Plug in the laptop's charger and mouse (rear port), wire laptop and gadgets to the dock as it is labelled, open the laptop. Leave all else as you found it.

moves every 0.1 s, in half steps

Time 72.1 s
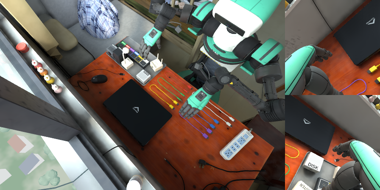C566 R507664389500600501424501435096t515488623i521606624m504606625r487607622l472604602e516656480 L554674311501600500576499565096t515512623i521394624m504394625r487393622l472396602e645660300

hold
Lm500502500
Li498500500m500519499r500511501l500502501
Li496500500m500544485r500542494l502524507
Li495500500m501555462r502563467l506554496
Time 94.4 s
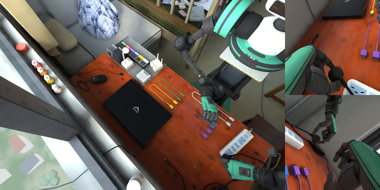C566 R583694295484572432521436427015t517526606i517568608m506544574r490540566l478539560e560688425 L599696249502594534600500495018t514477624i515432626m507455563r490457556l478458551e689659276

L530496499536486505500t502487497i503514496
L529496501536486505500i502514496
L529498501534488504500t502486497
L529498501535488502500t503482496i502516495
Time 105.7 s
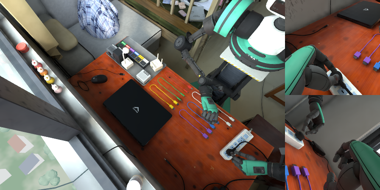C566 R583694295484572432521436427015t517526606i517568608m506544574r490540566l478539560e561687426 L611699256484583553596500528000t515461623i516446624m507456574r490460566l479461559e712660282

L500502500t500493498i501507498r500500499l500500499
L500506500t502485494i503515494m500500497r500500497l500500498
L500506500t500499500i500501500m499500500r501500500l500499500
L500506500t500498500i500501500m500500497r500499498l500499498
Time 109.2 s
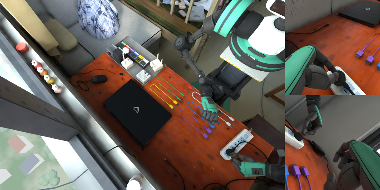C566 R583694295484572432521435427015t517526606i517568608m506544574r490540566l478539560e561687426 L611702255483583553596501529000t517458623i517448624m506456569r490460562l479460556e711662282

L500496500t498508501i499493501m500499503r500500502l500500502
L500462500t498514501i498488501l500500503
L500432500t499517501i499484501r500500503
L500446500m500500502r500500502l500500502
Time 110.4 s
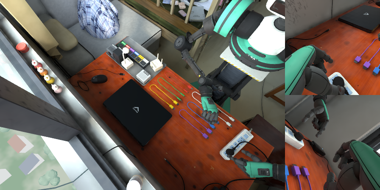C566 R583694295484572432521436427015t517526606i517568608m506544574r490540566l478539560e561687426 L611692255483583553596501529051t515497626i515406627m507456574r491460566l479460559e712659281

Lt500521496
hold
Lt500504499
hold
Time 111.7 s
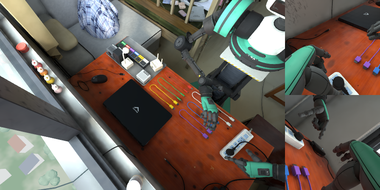C566 R583694295484572432521436427096t516489624i519604624m504603625r486598624l472592608e561687426 L611693255483583553596501529071t515512623i515395624m507456574r491460566l479460559e712659281

Rr501509498l501510496
Rl501506497
R497500495502502501500t500504501i500491501m500495500r500496500l500497502 L497502495500498500500t500496501i500504501
R491500482503510503500t500505501i500490501m500495500r500495500l500496502 L488508477499490497500t500490501i500510501
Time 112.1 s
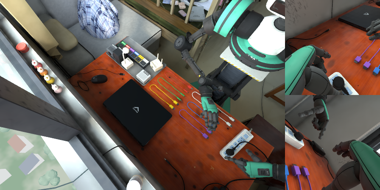C566 R583694295484572432521436426096t515488623i521605624m504606625r487606622l472602603e561687425 L611693255483583553596501529071t515512623i515395624m507456574r491460566l479460559e712659281

R481502467506518506500t500506501i500491501m500495500r500495500l500497502 L479514460495480496500t500489501i500512501
R473504454510524507500t500507500i500493500m500495500r500496500l500498501 L472520443493472496500t500489500i500513495
R469506444512530510500t499506500i500493500m500495500r500495500l500497501 L468524434494468494500t500490495i500512488
R468506442512532510500t499505500i500494500m500495500r500495500l500496502 L465526430492468493500t500488488i501513483
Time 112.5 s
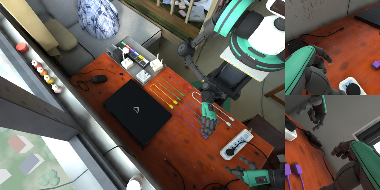C566 R577695287472575440513441421084t516496624i521592625m504599625r487599622l472597606e566691414 L606696245477585548590500543049t515498624i515412623m507456574r491460566l479460559e706661280

R468506442512532510500t500506500i500493500m500495500r500495500l500495502 L463524430492466493500t501488483i502510487
R466506441512530510500t500506500i500493500m500495500r500495500l500495502 L463524430492466493500t501490487i502510494
R466506441511530512500t500506500i500494500m500495500r500495500 L463524430492466493500t501489493i501510499
R466504441511532512500t500506500i500494500m500495500r500495500l500495501 L465524430492466493500t501490497i500505500e450494493
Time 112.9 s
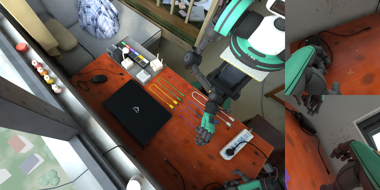C566 R569697273453577457497449414068t515504624i521583625m504592625r487592622l472589609e575692396 L598702228471589536575498566024t516482607i517429608m507456574r491460566l479460559e696662278

R466506441512532510500t500506500i500495500m500495500r500495500l500497500e531474413 L464524432490466493500t500496499i500505500
R466506441512532510500t500505500i500495500m500495500r500495500l500497499e519458414 L463524430489466495500t500499500
R469504446512528510500t500505500i500495500m500495500r500495500l500497499e505446418 L465524437491468495500
R474502456508522509500t500505500i500495500m500495500r500495500l500496500e498446432 L472518449493474496500t500498500i500501500
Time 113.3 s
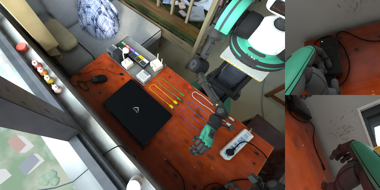C566 R562699263441576473482456412057t515510624i521577625m504586625r487586622l473585609e579684378 L591707214468591525560499580017t517477607i517433608m507456574r491460566l479460559e683660277

R481502473505516506500t500505500i500496500m500495500r500495500l500494500e497458455 L481512467495482496500t500497500
R491500489t500504500i500496500m500495500r500495500l500494500 L490504484t501497499i501504499
Rt500504500i500496500m500495500r500495500l500495500 Lt500499500i500501500
R500498500499500502500t500504500i500496500m500495500r500495500l500495500 L502498501498498499500t501498500i500499500
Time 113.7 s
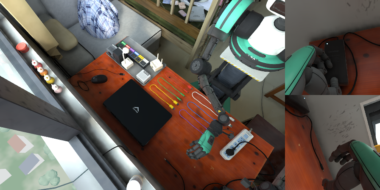C566 R559699258436575482476458413045t515516624i521571625m504579625r487579622l473577609e579679373 L588709208468593520551500586013t517474606i518436607m507457574r491460566l479460559e677659277

Rt500504500i500496500m500495500r500495500l500495500 Lt500499500
R500500500500500500500t500504500i500496500m500495500r500495500l500495500 L500500500
Rt500504500i500496500m500495500r500495500l500495500
Rt500504500i500496500m500495500r500495500l500495500 B501497495
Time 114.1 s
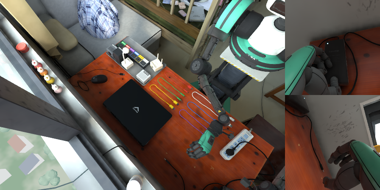C566 R559699258436574482476458413034t515521624i521566625m504573625r487573622l472571609e579678373 L588709208468593519551500586013t517473606i517433608m507456574r491460566l479460559e678659277

Rt500504500i500496500m500495500r500495500l500495500 B503490482
Rt500504500i500496500m500495500r500495500l500495500 B505479463
Rt500504500i500496500m500495500r500495500l500495500 B507470448
R492500506t500504500i500496500m500495500r500495500l500495500 B508466441
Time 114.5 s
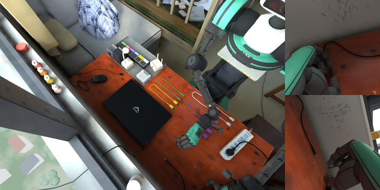C566 R541699272434574488468458415024t515525624i521561625m504567625r487567622l472564609e571678384 L565709219469593522558500581013t517473606i517433608m507457574r491460566l479460559e660659280

Rt500504500i500496500m500495500r500495500l500495500 B508467444
Rt500505500i500496500m500495500r500495500l500495500 B506473454
Rt500505500i500496500m500495500r500495500l500495500 B504484471
Rt500505500i500496500m500495500r500495500l500495500
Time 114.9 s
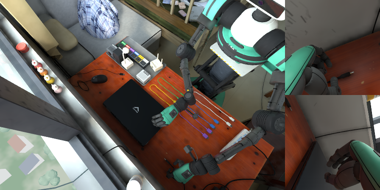C566 R514699296434575496456457421013t515531624i521556625m504560625r487560622l472558609e561679402 L531709240473593525569500572013t517473606i517433608m507456574r491460566l479460559e634659287

Rt500505500i500496500m500495500r500495500l500495500
Rt500505500i500495500m500495500r500494500
Rt500505500m500495500r500494500
Rt500505500m500495500r500495500
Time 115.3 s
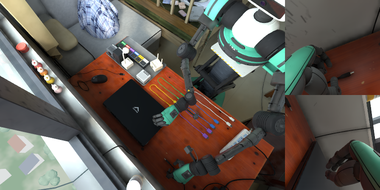C566 R515699295433574497456458421001t515536624i521551626m504554625r487554622l472553609e561679402 L532709239473593526569500572013t517473606i517433608m507457574r491460566l479460559e635659287

Rt500505500
Rt500505500
Rt501510497i499494498m500497499
Rt503528486i498484493m500492496
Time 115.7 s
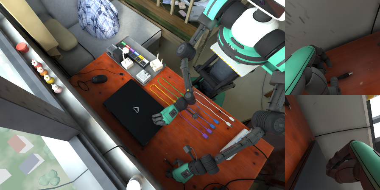C566 R515699295433574497456458421000t515541625i521551626m504550625r487551622l472553609e561679402 L531709240473593526569500572013t517473606i517433608m507457574r491460566l479460559e635659287

Rt503527487
Rt502517493i498489496m500496498
R500500500t501503498i496496498m501499499
R497514503t500494502i497502501m501501501e494498505
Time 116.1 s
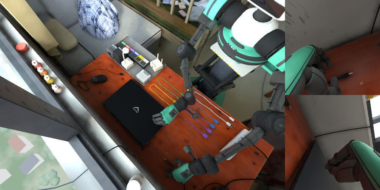C566 R515699295433574497456458421000t514549622i523549625m503549625r487551622l472553609e561678402 L531709240473593526569500572013t517473606i517433608m507457574r491460566l479460559e635659287

R494530506i499500500e487496508
R493528508t501498500e487496507
Rt501498500i501500500m499500500
R500500500m499501500
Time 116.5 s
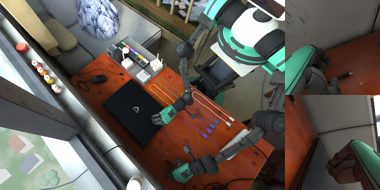C566 R514704296433574497456458421000t513546622i522551626m504550625r487551622l472553609e559678403 L531709240473593526569500572013t517473606i517433608m507457574r491460566l479460559e635659287

Rt500498500
Rt500498500
Rt500497500
L496502505
Ri500501500 L490512518500502500500
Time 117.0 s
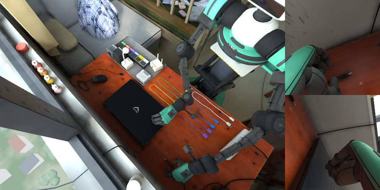C566 R514704296433574497456458421000t513544621i523549625m503550625r487551622l472553609e559678403 L531710240473593526569500572013t517473606i517433608m507457574r491460566l479460559e634659287

L485524527500504500500
Ri501502501 L486534525
Rt500499500 L493536517
L498524508
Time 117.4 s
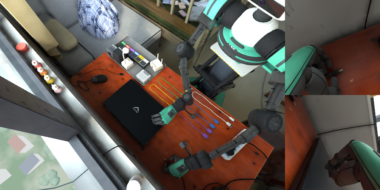C566 R514704296433574497456458421000t512543621i523549625m503551626r487551622l472553609e559678403 L528717245473593526570500571013t517473606i517433608m507456574r491460566l479460559e633662289

L499512502
L500506500
L502506501
Rm500499500
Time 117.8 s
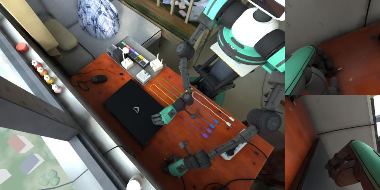C566 R514704296433574497456458421000t512543621i523550625m503551626r487551622l472553609e559678403 L528718245473593526570500571013t517473606i517433608m507457574r491460566l479460559e632663290

Rt500500501 L501502498
hold
Ri499501500
Rm501499499
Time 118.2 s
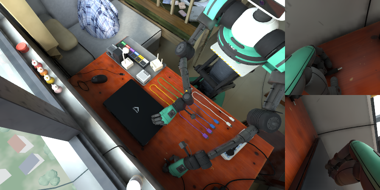C566 R514704296433574497456458421000t512543622i523549625m503551626r487551622l472553609e559678403 L528718245473593526570500571013t517473606i517433608m507457574r491460566l479460559e632663290

hold
L502500501
L502502501
L502504501
hold
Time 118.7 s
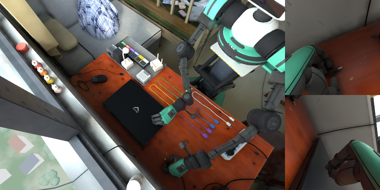C566 R514704296433574497456458421000t512543622i522549625m504551626r487551622l472553609e559678403 L529719245473593526570500571013t517473606i517433608m507456574r491460566l479460559e632663290

hold
L500504500
Ri501502501 Lt500500501
L501504498
hold
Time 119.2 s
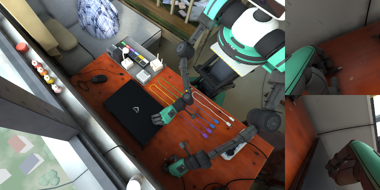C566 R514704296433574497456458421000t512543622i523550626m504551626r487551622l472553609e559678403 L529719244473593526570500571013t518473606i517433607m507457574r491460566l479460559e632663290

hold
hold
Ri499500500 L498504499503502497500t499495500i500505500
L499504502506502494500
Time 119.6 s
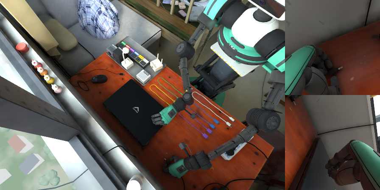C566 R514704296433574497456458421000t513543622i523550626m504551626r487551622l472553609e559678403 L529719244474593527570499571012t518472606i518434607m507457574r491460566l479460559e631663290

Rt499500500i500499500m500498499 L499504502506502495500
Lt500498500i500504501
Ri500499500 Li500504501
Lt500498500i500504501
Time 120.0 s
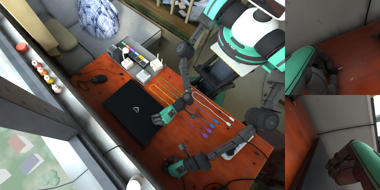C566 R514704296433574497456458421000t512543622i523550626m503551626r487551622l472553609e559678403 L528719244476593529571496570004t517467606i518440607m507457574r491460566l479460559e629662290

Lt500497500i500504501
Lt500497500i500504500
Lt500497500i500505500
Ri499499500 Lt500500499i500501499
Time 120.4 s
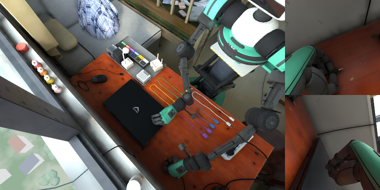C566 R514704296433574497456458421000t512543622i522550625m503551626r487551622l472553609e559678403 L529719244476593529571496570000t517465607i519444608m507457574r491460566l479460559e629662290

Lt502488492i503512492m500500498r500499498l500500498
Lt504477484i505521484m500500497r500500497
Lt505472479i506524480m500500497l501500497
Lt504474481m500500497r500500497
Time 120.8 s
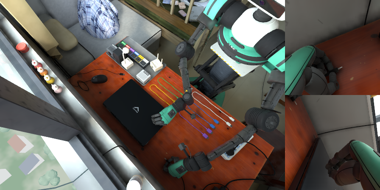C566 R514704296433574497456458421000t512543622i522550626m503551626r487551622l472553609e559678403 L529719244476593529571496570000t518463605i519444607m507456571r491460563l479460557e629662290

Lt504473480i506526479m500500497r500500497l501500498
Lm500500497l500500498
Lm500500497r499500497l500500498
hold
Li507527477m500500497r500499497l500499498
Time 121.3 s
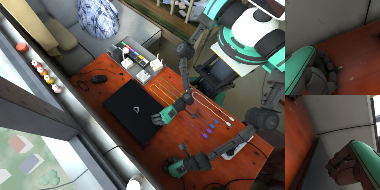C566 R514704296433574497456458421000t512543622i522550626m503551626r487551622l472553609e559678403 L529719244476593529571496570000t518462605i519444607m507456567r490460560l479460554e629662290

L499502502
L499486502
L496468505498500499500m500499498r499499499l500499498
L483462522492500498500t503477483i506525480r499499499
